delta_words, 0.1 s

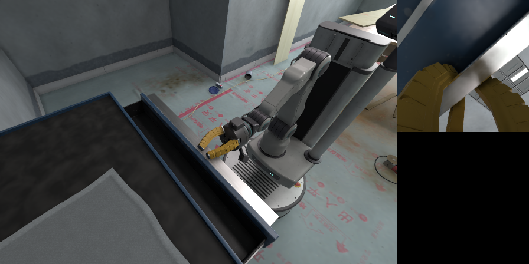R 24 445 309, -79 -4 -62, 55 -50 -67, 20. Camera 1372, 1 75 66, 100 -2 0

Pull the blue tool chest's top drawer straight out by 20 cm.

R right 37 down 4 away 30 tipaway 3 tipright 4 close 20
